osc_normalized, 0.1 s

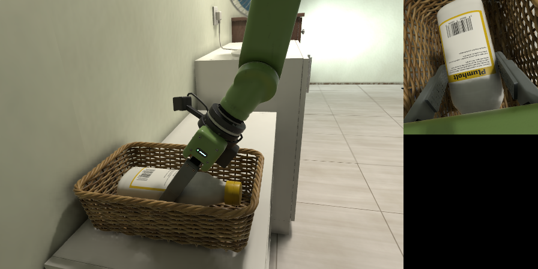R 540 114 50, 59 8 -81, 0 -100 -10, 78. Camera 370 492 320, 27 -88 -39, -96 -27 -6

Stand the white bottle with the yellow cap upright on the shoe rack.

[-0.023, -0.022, 0.147, 0.000, 0.000, 0.000, -0.32]
